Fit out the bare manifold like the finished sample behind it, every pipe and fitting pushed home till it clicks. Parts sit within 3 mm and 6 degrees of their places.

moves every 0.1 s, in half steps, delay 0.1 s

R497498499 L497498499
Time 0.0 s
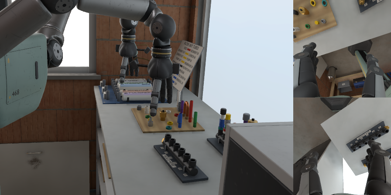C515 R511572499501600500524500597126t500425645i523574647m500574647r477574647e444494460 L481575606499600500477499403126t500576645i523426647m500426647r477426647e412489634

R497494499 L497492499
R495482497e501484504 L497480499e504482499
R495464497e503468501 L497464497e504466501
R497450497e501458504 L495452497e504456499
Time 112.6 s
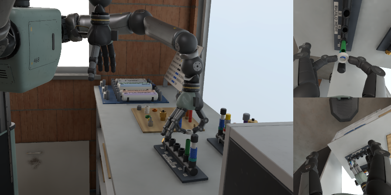C515 R464551513500600500521500598126t500425645i523574647m500574647r477574647e429465447 L539607523500599486596504528023t500523629i523416642m500482631r477415642e493516589

L496522501
L496520501
L498516501
L496514501
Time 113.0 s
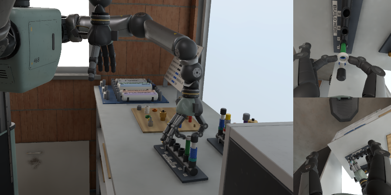C515 R464551513500600500521500598126t500425645i523574647m500574647r477574647e429465447 L539612522500599486596504528023t500523629i523416642m500482631r477415642e493519588

L496510501
L499506503
L499500503
hold
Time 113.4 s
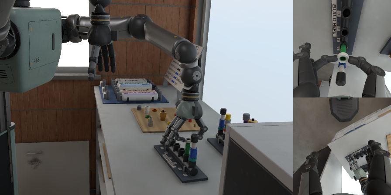C515 R464551513500600500521500598126t500425645i523574647m500574647r477574647e429465447 L539613523500599486596504528023t500523629i523416642m500482631r477415642e493520588

hold
L498510501
L498524501
L496536501
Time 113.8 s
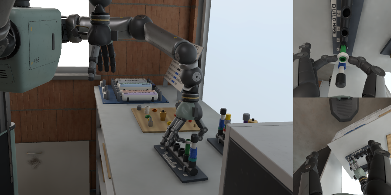C515 R464551513500600500521500598126t500425645i523574647m500574647r477574647e429465447 L539616522500599486596504528023t500523629i523416642m500482631r477415642e493522588

L496542501
L496536501
L498524501
L499516503
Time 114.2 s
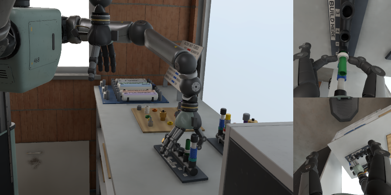C515 R464551513500600500521500598126t500425645i523574647m500574647r477574647e429465447 L539624522500599486596504528023t500523629i523416642m500482631r477415642e493527587

L497512503
L497508503
hold
Li500499499r500501500
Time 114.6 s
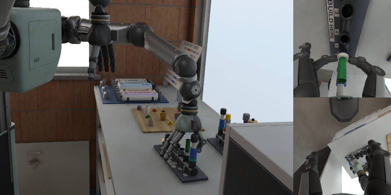C515 R464551513500600500521500598126t500425645i523574647m500574647r477574647e429465447 L539626522500599486596504528023t500523628i523416642m500482631r477415642e493528587

Lt500496498i500501500m500506497r500503501
Lt500497499m500505498
L498498501t500499500m500502500r500499500
Lt500501500i500499500m500500501
Lm500499500
L496498501t500501500
Lt500502500m500499499
L497494503t500504500m500497500
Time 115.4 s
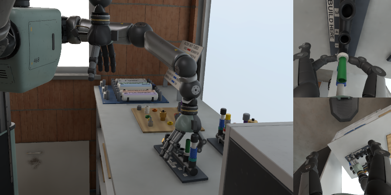C515 R464551513500600500521500598126t500425645i523574647m500574647r477574647e429465447 L539625522500599486596504528026t500524628i523415642m500480631r477415642e493528587

L499482503t500507501i500494496m500492500r500494496
L497464505t500505501i500489493m500493500r500488492e498472501
L497436518500498500500t500502500i500488492r500487491e502456520
L499418536500496500500t500499500i500490492m500499500r500489492
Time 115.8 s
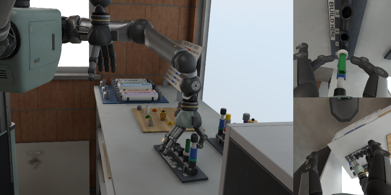C515 R464551513500600500521500598126t500425645i523574647m500574647r477574647e429465447 L539618524500599486596504528038t500529629i523406636m500474631r477406636e494522589

L500424565500488500500i500494495r500493494
L500448590500482500500r500495496
L504470606500478500500i500497498
L504488613500476500500i500496496
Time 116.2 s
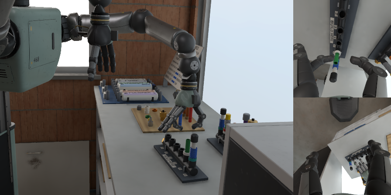C515 R464551513500600500521500598126t500425645i523574647m500574647r477574647e429465447 L540606542503599486592503540037t500528629i523402633m500474631r477397629e494515609

L504500613500474500500
L504506613501470502500i500496497e482502586
L502508609499468503500
L502508609500468500500
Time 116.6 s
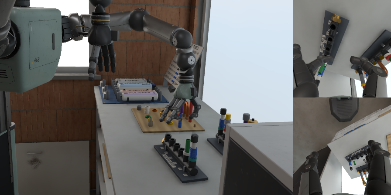C515 R464551514500600500521500598126t500425645i523574647m500574647r477574647e429465447 L541607563505599487582504556037t500528629i523398630m500474631r477397629e491515625

L502508613500466500500
L501508611500464500500
L503508611500464500500
L502508609501464502500e466504557
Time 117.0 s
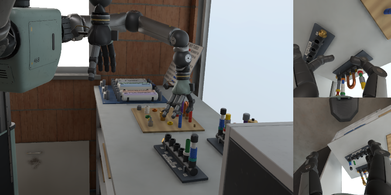C515 R464551514500600500521500598126t500425645i523574647m500574647r477574647e429465447 L542609591508599488562504578037t500528629i523397629m500474631r477397629e482518647

L502506609501464502500
L502506609500464500500
L502506607500464500500
L500506609502464499500
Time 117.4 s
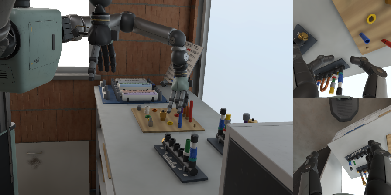C515 R464551514500600500521500598126t500425645i523574647m500574647r477574647e429465447 L543611615511599490538505592037t500528629i523397629m500474631r477397629e474520658

L501506611502466499500
L502508609500468500500e473502528
L502508609500468500500
L502508609500470500500
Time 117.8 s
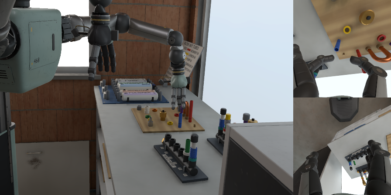C515 R464551514500600500521500598126t500425645i523574647m500574647r477574647e429465447 L544613640513599493514505599037t500528629i523397629m500474631r477397629e467522666

L500514608500472500500
L500522603502474499500
L501538592502480499500
L501552580502482499500
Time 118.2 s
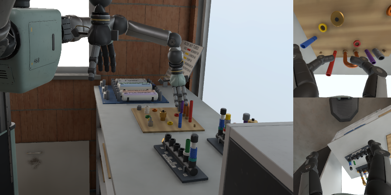C515 R464551514500600500521500598126t500425645i523574647m500574647r477574647e429465447 L545619663513599495495505600037t500528629i523397629m500474631r477397629e464525668

L499558555502488499500
L499552528
L497540511500498500500
L496522501
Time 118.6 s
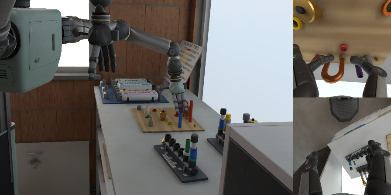C515 R464551514500600500521500598126t500425645i523574647m500574647r477574647e429465447 L545631671513599496489505599037t500528629i523397629m500474631r477397629e466531666

L497508499
hold
hold
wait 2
L497498497
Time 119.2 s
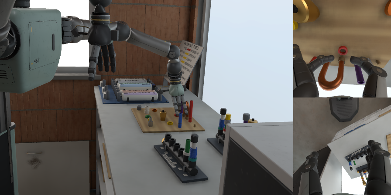C515 R464551514500600500521500598126t500425645i523574647m500574647r477574647e429465447 L545632671513599496489505599037t500528629i523397629m500474631r477397629e467531666

L496496495
hold
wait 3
L497498499
hold
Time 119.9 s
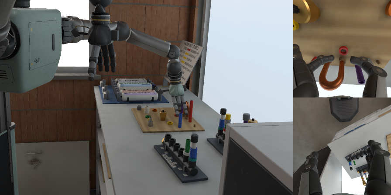C515 R464551514500600500521500598126t500425645i523574647m500574647r477574647e429465447 L545632671513599496489505599037t500528629i523397629m500474631r477397629e466531666

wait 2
L496506499501500497500
L495518497
L497526497
L499530498
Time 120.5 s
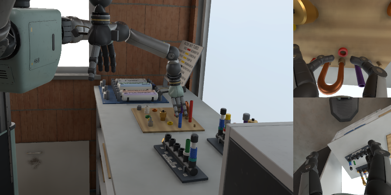C515 R464551514500600500521500598126t500425645i523574647m500574647r477574647e429465447 L545635671514599497489505599037t500528629i523397629m500474631r477397629e466533666

L497524499
L497512497
L497504499
L497502497499500498500
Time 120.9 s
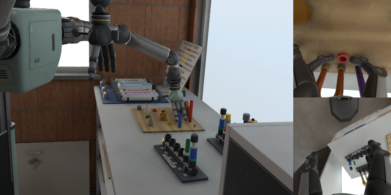C515 R464551514500600500521500598126t500425645i523574647m500574647r477574647e429465447 L545640671514599497489505599037t500528628i523397629m500474631r477397629e467535665

L497502497
hold
hold
Lt500497501m500504500
Lt500496501m500505500
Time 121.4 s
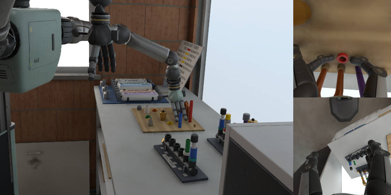C515 R464551514500600500521500598126t500425645i523574647m500574647r477574647e429465447 L545640671515599497489505599037t500528628i523397629m500474631r477397629e467535666

Lm500505500
Lt500497501m500505500
Lt500497501m500505500
Lm500505500
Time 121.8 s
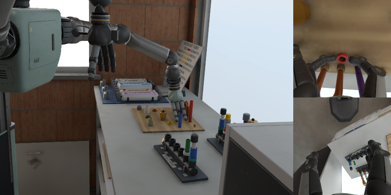C515 R464551514500600500521500598126t500425645i523574647m500574647r477574647e429465447 L545640671515599497488504599028t500525628i523397629m500480631r477397629e467535666

Lt500497501m500505500
Lt500501500m500502499
Lt500498499i500504503m500506497r500502502
Lt500495498i500506505m500509495r500506505
L497494497i500506505m500509495r500508506
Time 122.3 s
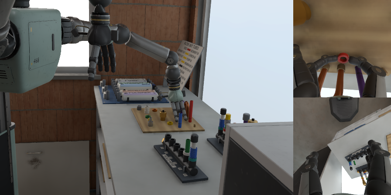C515 R464551514500600500521500598126t500425645i523574647m500574647r477574647e429465447 L545640671515599497488505599024t500524628i523400631m500483630r477398630e467535666

L497478497t500493499i500506505m500510496r500507506e503488501
L497450492i500506505r500506505e498472507
L496420482t500495499i500507505m500507498r500507505
L494408464500504500500t500497499i500507504m500504498r500505504
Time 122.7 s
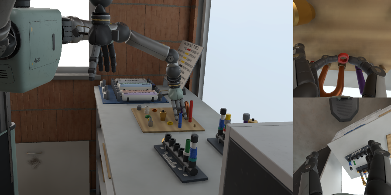C515 R464551514500600500521500598126t500425645i523574647m500574647r477574647e429465447 L545633670515599497489505599022t500523628i523406636m500483630r477407637e465529668

L495410441500510500500m500505498r500502501
L495426422500514500500t500496499i500505503m500507497r500502501
L496446406501518502500t500496498i500507504m500508496r500502501
L496466398501520502500t500495498i500507504m500509496r500504502
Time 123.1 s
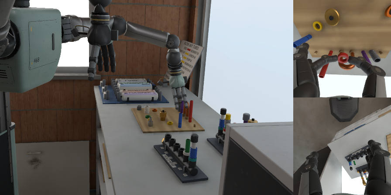C515 R464551514500600500521500598126t500425645i523574647m500574647r477574647e429465447 L544616656515599496497505600023t500523629i523413641m500483631r477412640e463524669

L494478392500522500500t500497499m500506498r500505503e524486477
L493484391500524500500i500502501m500505498r500503502e527486474
L493486389500526500500i500499499r500502501e530490471
L493488389498526501500i500498499r500499499e536492463
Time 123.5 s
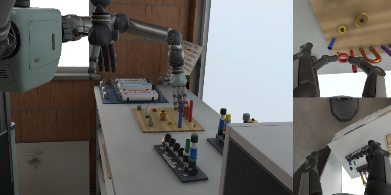C515 R464551514500600500521500598126t500425645i523574647m500574647r477574647e429465447 L544612633514599494514504599023t500523629i523419644m500483631r477416642e468521664

L493488389498528501500e536488461
L493488391500528500500i500498499r500500499
L493486391500530500500
L494488392500530500500
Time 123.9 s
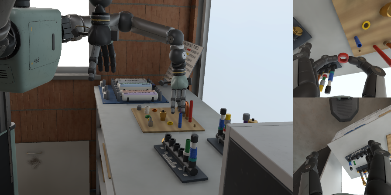C515 R464551514500600500521500598126t500425645i523574647m500574647r477574647e429465447 L543609609512599491534504594023t500523629i523417643m500483631r477416642e476519655

L493488389497530499500
L493488391497528499500
L493488391500528500500
L493488391500528500500e538486422
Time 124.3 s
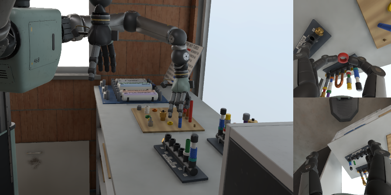C515 R464551514500600500521500598126t500425645i523574647m500574647r477574647e429465447 L542607585510599488555505584023t500523629i523416642m500483631r477416642e484518642

L493488389500528500500
L494486392499526498500
L492488393500524500500
L492488393500524500500
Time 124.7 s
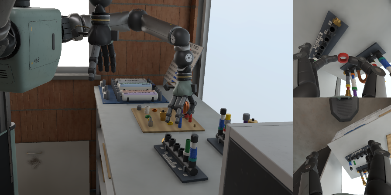C515 R464551514500600500521500598126t500425645i523574647m500574647r477574647e429465447 L541605561507599486571505571023t500523629i523416642m500483631r477416642e491515625

L491488391499522498500
L491490391499520498500
L491492398500518500500e507494399
L494496411500514500500
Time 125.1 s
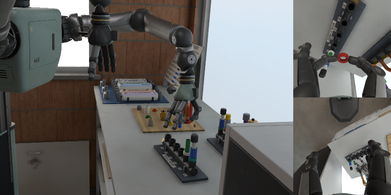C515 R464551514500600500521500598126t500425645i523574647m500574647r477574647e429465447 L539603538505599485581505558023t500523629i523416642m500483631r477416642e494514604

L495498428499510498500
L494506451497506499500
L495508472
L499506490500502500500
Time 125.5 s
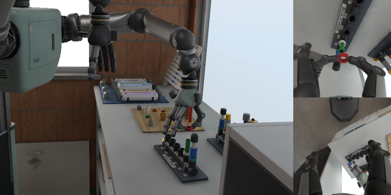C515 R464551513500600500521500598126t500425645i523574647m500574647r477574647e429465447 L539604523504599485585505552023t500523629i523416642m500483631r477416642e493515593

L497502497
hold
hold
L499498503
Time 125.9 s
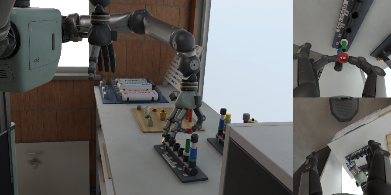C515 R464551513500600500521500598126t500425645i523574647m500574647r477574647e429465447 L539605522504599485585505552023t500523629i523416642m500483631r477416642e493516592

hold
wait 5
L497500503
hold
hold
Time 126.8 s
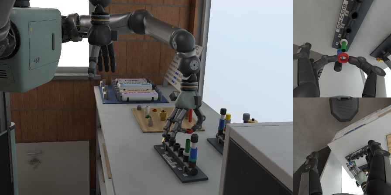C515 R464551513500600500521500598126t500425645i523574647m500574647r477574647e429465447 L539605523504599485585505552023t500523629i523416642m500483631r477416642e493516592

hold
hold
hold
L499500503
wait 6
L496506499
L496516499501498497500
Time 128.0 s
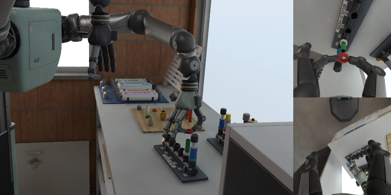C515 R464551513500600500521500598126t500425645i523574647m500574647r477574647e429465447 L539605523504599485585505552023t500523629i523416642m500483631r477416642e493516592

L497522499
L497522499501500497500
L498520501
L496518501
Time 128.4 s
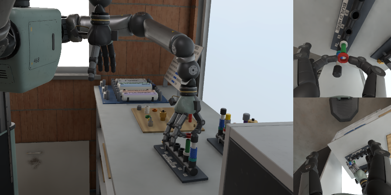C515 R464551513500600500521500598126t500425645i523574647m500574647r477574647e429465447 L539610522505599486585503552023t500523629i523416642m500483631r477416642e494519591

L496512501
L498508501
L498504501
hold
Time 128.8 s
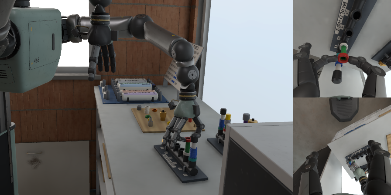C515 R464551513500600500521500598126t500425645i523574647m500574647r477574647e429465447 L539613522505599486585503552023t500523629i523416642m500483631r477416642e494520591

hold
hold
L499508503
L499520503
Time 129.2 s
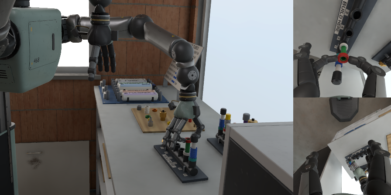C515 R464551513500600500521500598126t500425645i523574647m500574647r477574647e429465447 L539614522506599486585503552023t500523629i523416642m500483631r477416642e494521591

L496528501
L496532501
L498528501
L498520501
